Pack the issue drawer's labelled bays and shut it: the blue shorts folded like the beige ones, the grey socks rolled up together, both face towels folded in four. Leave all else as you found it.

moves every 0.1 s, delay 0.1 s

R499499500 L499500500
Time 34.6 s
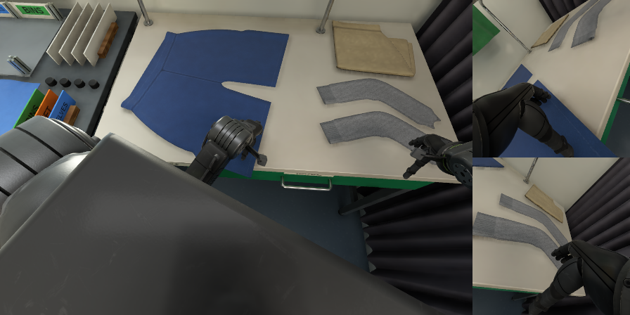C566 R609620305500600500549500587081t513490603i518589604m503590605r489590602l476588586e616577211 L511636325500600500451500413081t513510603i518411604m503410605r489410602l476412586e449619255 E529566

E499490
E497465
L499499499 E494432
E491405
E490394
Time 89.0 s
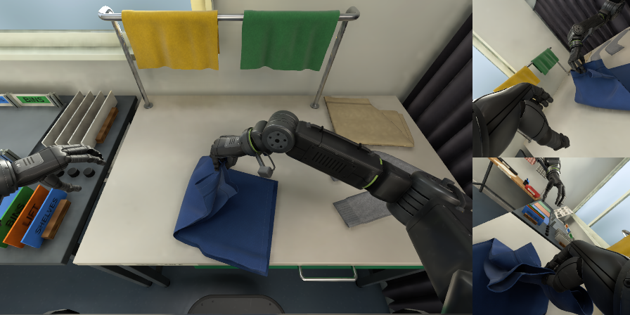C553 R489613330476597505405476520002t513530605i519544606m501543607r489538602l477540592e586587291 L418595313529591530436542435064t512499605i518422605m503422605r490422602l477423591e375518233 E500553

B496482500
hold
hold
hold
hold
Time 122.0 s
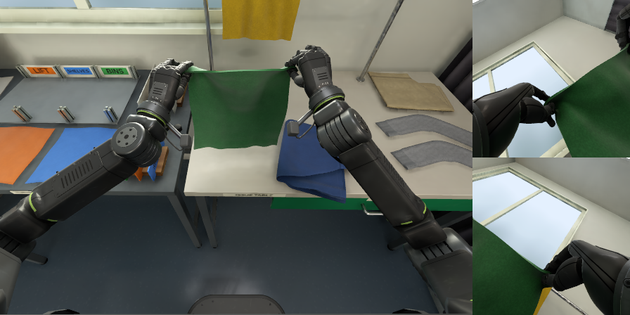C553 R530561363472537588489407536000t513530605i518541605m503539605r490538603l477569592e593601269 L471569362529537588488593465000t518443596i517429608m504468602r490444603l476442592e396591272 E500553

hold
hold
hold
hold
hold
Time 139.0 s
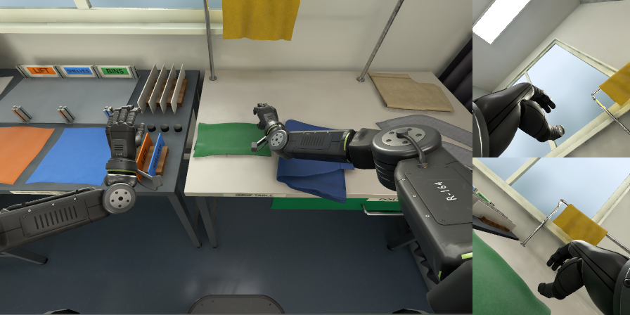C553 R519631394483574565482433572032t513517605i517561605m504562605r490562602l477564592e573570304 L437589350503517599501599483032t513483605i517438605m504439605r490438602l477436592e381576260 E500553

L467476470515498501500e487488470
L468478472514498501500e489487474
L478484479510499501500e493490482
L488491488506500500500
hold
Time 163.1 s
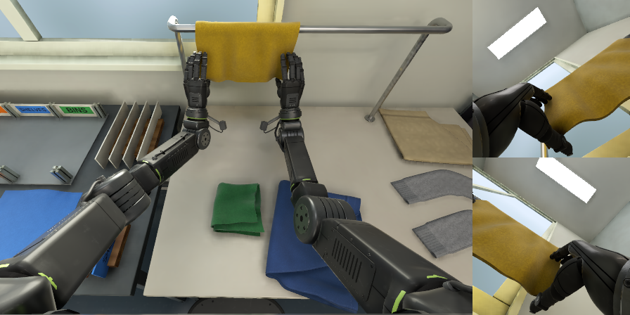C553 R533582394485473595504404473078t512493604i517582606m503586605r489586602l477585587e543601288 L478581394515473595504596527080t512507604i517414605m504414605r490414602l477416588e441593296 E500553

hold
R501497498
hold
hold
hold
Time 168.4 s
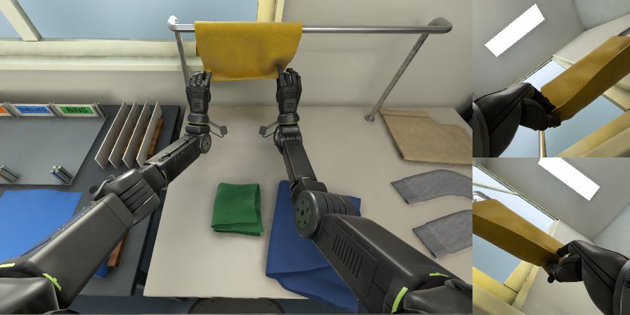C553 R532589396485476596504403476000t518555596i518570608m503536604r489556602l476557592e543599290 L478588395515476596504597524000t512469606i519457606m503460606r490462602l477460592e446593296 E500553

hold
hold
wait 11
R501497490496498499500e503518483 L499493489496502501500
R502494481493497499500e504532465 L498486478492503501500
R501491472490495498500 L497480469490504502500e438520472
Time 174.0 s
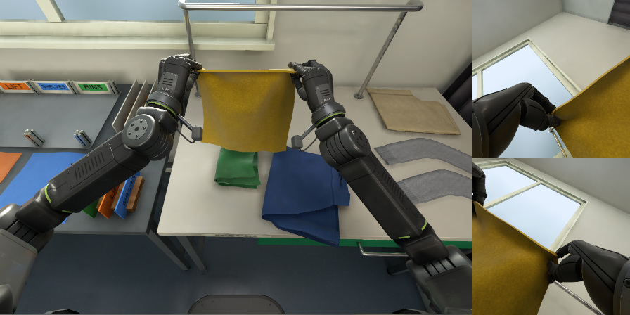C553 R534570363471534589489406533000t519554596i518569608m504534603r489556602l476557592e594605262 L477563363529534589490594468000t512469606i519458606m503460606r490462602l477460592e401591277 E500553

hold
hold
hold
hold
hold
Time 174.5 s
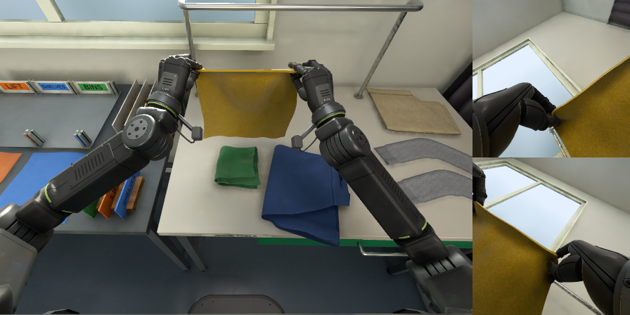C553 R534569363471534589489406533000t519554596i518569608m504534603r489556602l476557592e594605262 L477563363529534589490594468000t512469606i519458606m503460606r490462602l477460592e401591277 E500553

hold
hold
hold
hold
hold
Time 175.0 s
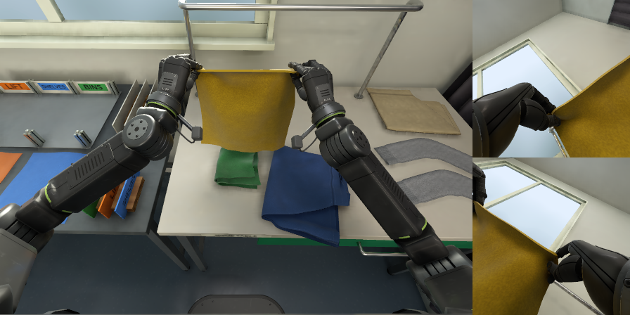C553 R534569363471534589489406533000t519554596i518569608m504534603r489556602l476557592e594605262 L477563363529534589490594468000t512469606i519458606m503460606r490462602l477460592e401591277 E500553

hold
hold
hold
hold
hold
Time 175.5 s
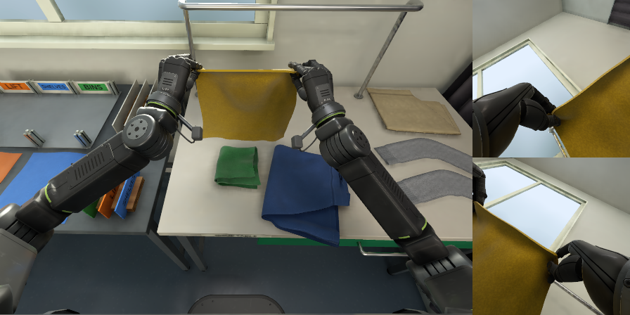C553 R534569363471534589489406533000t519554596i518569608m504534603r489556602l476557592e594605262 L477563363529534589490594468000t512469606i519458606m503460606r490462602l477460592e401591277 E500553

hold
hold
hold
hold
hold
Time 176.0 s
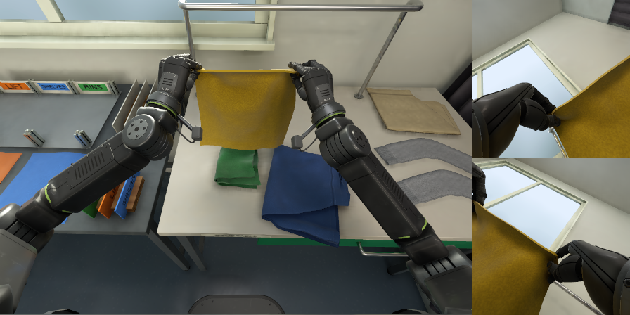C553 R534569363471534589489406533000t519554596i518569608m504534603r489556602l476557592e594605262 L477563363529534589490594468000t512469606i519458606m503460606r490462602l477460592e401591277 E500553

hold
hold
hold
hold
hold
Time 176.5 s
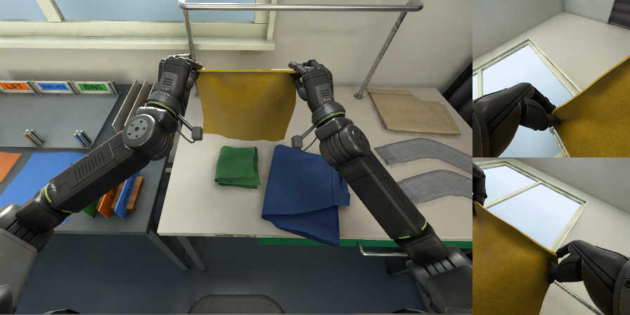C553 R534569363471534589489406533000t519554596i518569608m504534603r489556602l476557592e594605263 L477563363529534589490594468000t512469606i519458606m503460606r490462602l477460592e401591277 E500553

hold
hold
hold
hold
hold
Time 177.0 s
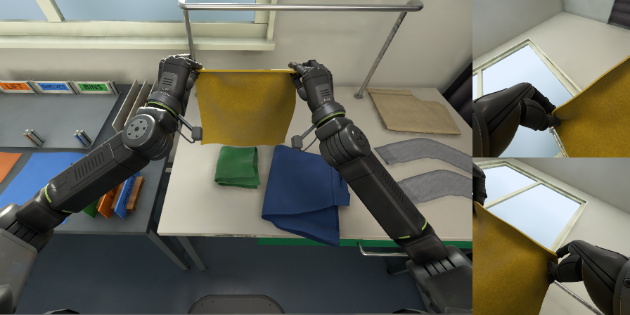C553 R534569363471534589489406533000t519554596i518569608m504534603r489556602l476557592e594605263 L477563363529534589490594468000t512469606i519458606m503460606r490462602l477460592e401591277 E500553

hold
hold
hold
hold
hold
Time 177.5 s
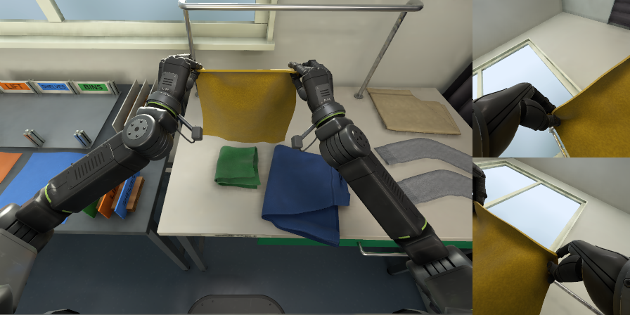C553 R534569363471534589489406533000t519554596i518569608m504534603r489556602l476557592e594605263 L477563363529534589490594468000t512469606i519458606m503460606r490462602l477460592e401591277 E500553

hold
hold
hold
hold
hold
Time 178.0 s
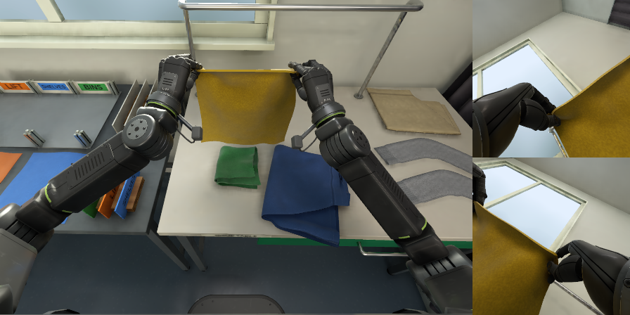C553 R534569363471534589489406533000t519554596i518569608m504534603r489556602l476557592e594605263 L477563363529534589490594468000t512469606i519458606m503460606r490462602l477460592e401591277 E500553

hold
hold
hold
hold
hold
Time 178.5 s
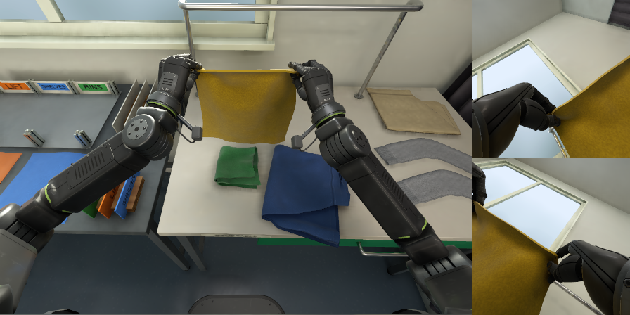C553 R534569363471534589489406533000t519554596i518569608m504534603r489556602l476557592e594605263 L477563363529534589490594468000t512469606i519458606m503460606r490462602l477460592e401591277 E500553

hold
hold
hold
hold
hold
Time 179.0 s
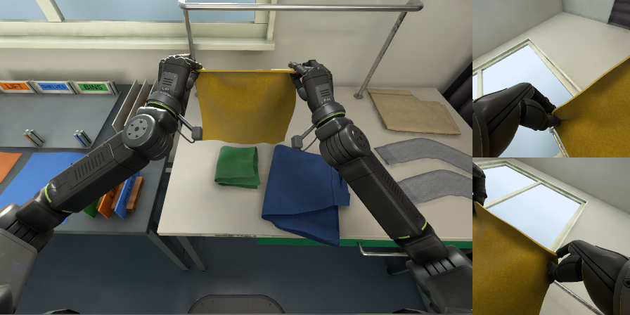C553 R534569363471534589489406533000t519554596i518569608m504534603r489556602l476557592e594605263 L477563363529534589490594468000t512469606i519458606m503460606r490462602l477460592e401591277 E500553

hold
hold
hold
hold
hold
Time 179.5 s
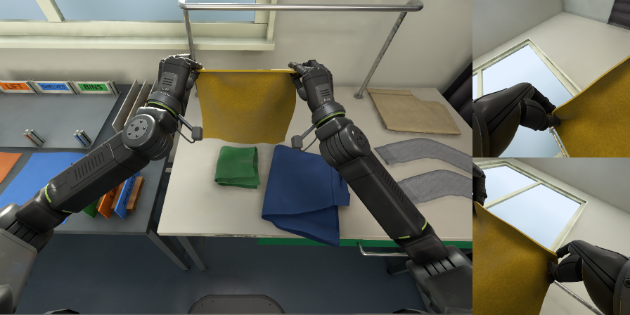C553 R534569363471534589489406533000t519554596i518569608m504534603r489556602l476557592e594605263 L477563363529534589490594468000t512469606i519458606m503460606r490462602l477460592e401591277 E500553

hold
hold
hold
hold
hold
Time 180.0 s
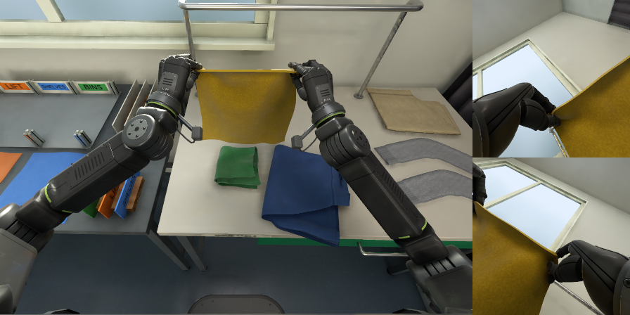C553 R534569363471534589489406533000t519554596i518569608m504534603r489556602l476557592e594605263 L477563363529534589490594468000t512469606i519458606m503460606r490462602l477460592e401591277 E500553

hold
hold
hold
hold
hold
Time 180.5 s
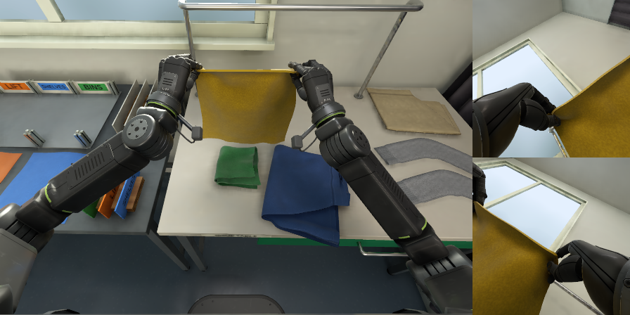C553 R534569363471534589489406533000t519554596i518569608m504534603r489556602l476557592e594605263 L477563363529534589490594468000t512469606i519458606m503460606r490462602l477460592e401591277 E500553

hold
hold
hold
R499499511498500500500e504491513 L499499512498500501500
R499499523497500499500e507481524 L498500525497500501500
R499500531495501499500e509474531 L498500533495500502500
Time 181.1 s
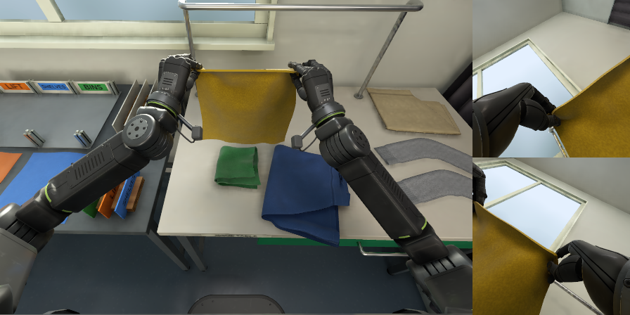C553 R534569363471535589489406533000t519554596i518569608m504534603r489556602l476557592e594604264 L477563364529534589489594467000t512469606i519458606m503460606r490462602l477460592e401591278 E500553

R500501532495501498500e509472530 L498501534494501502500
R500502527494500498500e509472527 L498502530494501502500
R501502522494500498500e509473523 L498503525494500502500
R501508518493500498500e509475519 L499509519493500502500
R501515514493500498500e507478515 L499515516493500502500
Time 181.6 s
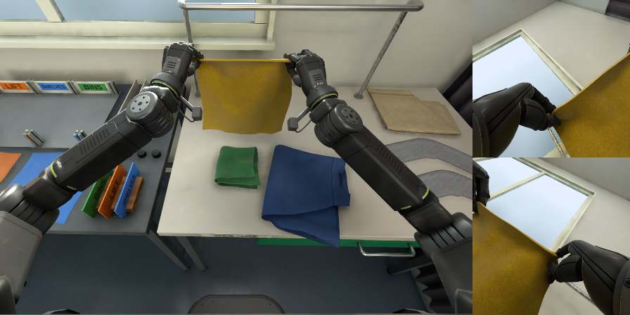C553 R533571375472542587487409540000t519554596i518569608m504534603r489556602l476557592e597594274 L477564377528542586487591460000t512469606i519458606m503460606r490462602l477460592e404586284 E500553

R501523512493500498500e505484510 L500523513492500502500
R501528511492500498500e501491507 L500529512493500502500
R501530511493500498500 L500531512493500502500
R501530512493500498500 L500531513493500502500
R500528513494500498500 L499529515494500502500
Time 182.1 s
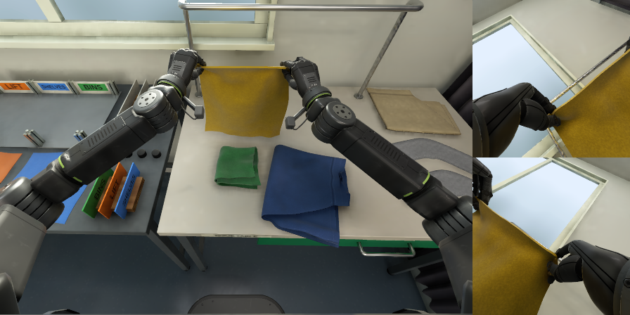C553 R534580381474551582484414549000t519554596i518569608m504534603r489556602l476557592e599588279 L477574383527551582484586451000t512469606i519458606m503460606r490462602l477460592e406585287 E500553

R500527514494500498500 L499527516495500502500
R501526515495500498500e492497511 L500527516495500502500
R501526516495500499500e491497511 L500526517495500502500
R501525517496500499500 L500525518495500502500
R500524518496500499500 L499524518496500501500
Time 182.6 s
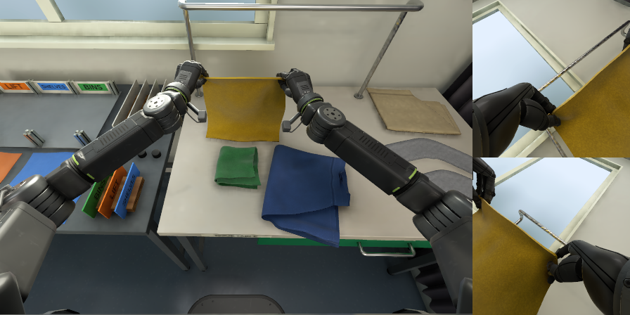C553 R534592388475558578482419555000t519554596i518569608m504534603r489556602l476557592e596588282 L477586390526558577482581445000t512469606i519458606m503460606r490462602l477460592e410586289 E500553

R500524518496500499500 L500524519496500501500
R500523518496500499500 L499524519497500501500
R500522519497500499500 L500524520497500501500
R501522520497500499500 L499523521497500501500
R501521521 L500522522497500501500
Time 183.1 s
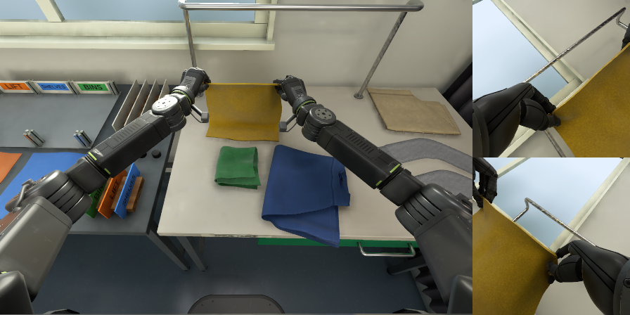C553 R534603395476563574481422560000t519554596i518569608m504534603r489556602l476557592e589590286 L477597399525562574480578441000t512469606i519458606m503460606r490462602l477460592e416587292 E500553

R500521522498501499500 L500521522497500501500
R500521522498501499500 L500520522
R500520523498501499500 L499520523498499501500
R501519524498500499500 L499519524
R500519522498500499500 L499519523498499501500
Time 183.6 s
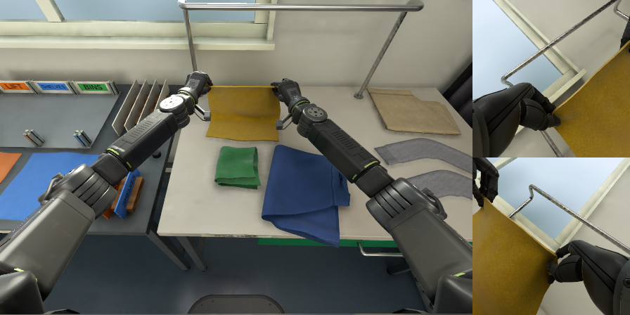C553 R534612405477565572480424562000t519554596i518569608m504534603r489556602l476557592e577592290 L477606409524565572479576438000t512469606i519458606m503460606r490462602l477460592e428588296 E500553

R499515514498500500500 L500516514
hold
hold
R500499498 L500499498500500500500
hold
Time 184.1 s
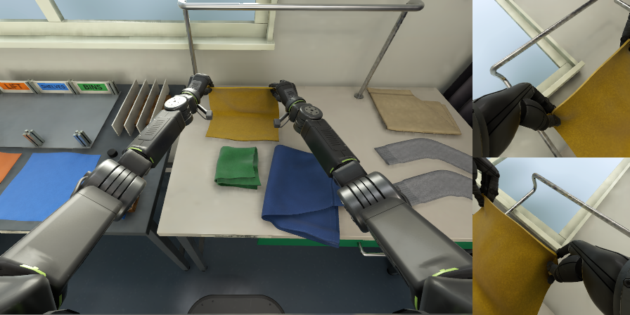C553 R534617411477567571479425563000t519554596i518569608m504534603r489556602l476557592e565593294 L477612415523567571479574437000t512469606i519458606m503460606r490462602l477460592e440588298 E500553

hold
hold
hold
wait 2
R501505500500501500500 L498504503500499500500
R501513501 L498514507500498500500
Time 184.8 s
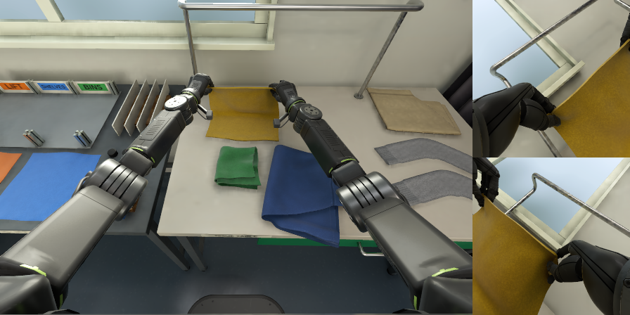C553 R534618412477567571480425563000t519554596i518569608m504534603r489556602l476557592e564593294 L477612415523567571479574437000t512469606i519458606m503460606r490462602l477460592e441588299 E500553

R501519501500502500500 L500522505
R501520500 L505522499e530464518
R500515498 L508514495e515470515
hold
hold
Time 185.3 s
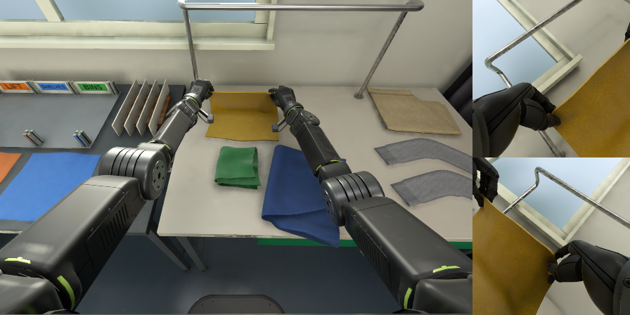C553 R534624413478567571481425564000t519554596i517569608m504534603r489556602l476557592e555592296 L477619417522567571480575436000t512468606i519458606m503460607r490462602l477460592e453579303 E500553

hold
hold
hold
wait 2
R500497497
hold
